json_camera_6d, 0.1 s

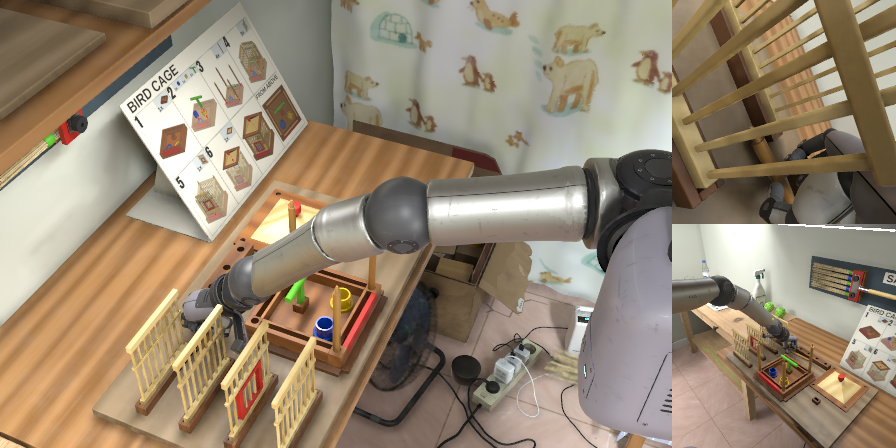R -206 176 1293, 6 57 82, -97 -15 17, 3, tips 15 27 90, 16 47 92, 5 38 54, -9 36 48. Base. Camera 1019, 0 -74 -67
{"arm": {"position": [-0.206, 0.176, 1.293], "rotation": [-0.219, 0.811, -0.543, -0.974, -0.147, 0.174], "gripper": 0.003, "thumb": [0.015, 0.027, 0.090], "index": [0.016, 0.047, 0.092], "middle": [0.005, 0.038, 0.054], "ring": [-0.009, 0.036, 0.048]}, "base": [0.000, 0.000, 0.000]}

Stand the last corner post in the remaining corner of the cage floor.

{"arm": {"position": [-0.204, 0.164, 1.289], "rotation": [-0.220, 0.811, -0.543, -0.974, -0.147, 0.175], "gripper": 0.000, "thumb": [0.016, 0.030, 0.089], "index": [0.016, 0.044, 0.090], "middle": [0.005, 0.037, 0.055], "ring": [-0.009, 0.036, 0.048]}, "base": [0.000, 0.000, 0.000]}
